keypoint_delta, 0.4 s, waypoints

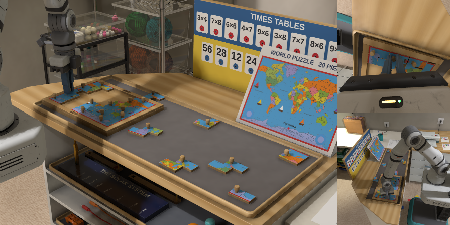R -322 626 1455, 0 100 0, 36 0 93, 10. Base. Camera 667, 0 44 90, 100 0 0

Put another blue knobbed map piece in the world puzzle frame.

R499501500495500489505501511 B500500500
